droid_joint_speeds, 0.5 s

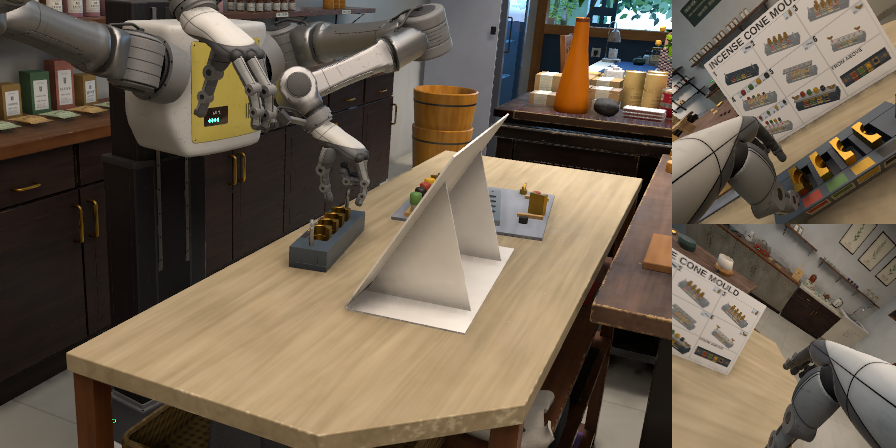R joints 92 103 -74 98 -81 67 -162, 561 -451 1144, 0 0 -100, 100 0 0, 104, tips 9 -10 133, 25 112 135, 6 113 135, -11 113 131. L joints 99 27 -94 133 63 -99 147, 480 -48 921, 2 0 -100, -95 -32 -2, 28, tips 14 -20 134, 16 -82 136, 7 -47 79, -11 -43 70. Torso joints 650. Base. Camera 1300 -1254 1337, -54 78 -31, 81 58 4

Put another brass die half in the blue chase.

[0.00, 0.00, 0.00, 0.00, 0.00, 0.00, 0.00, 0.00, 0.000, 0.000, 0.000, 0.000, 0.000, 0.000, 0.000, 0.000, 0.000, 0.000, 0.000, 0.000, -0.07, 0.73, -0.03, 0.12, -0.24, 0.37, -0.73, 0.73, 0.000, 0.000, 0.000, 0.000, 0.000, 0.000, 0.000, 0.000, 0.002, 0.000, 0.000, 0.002, 0.000, 0.000, 0.000, 0.000]
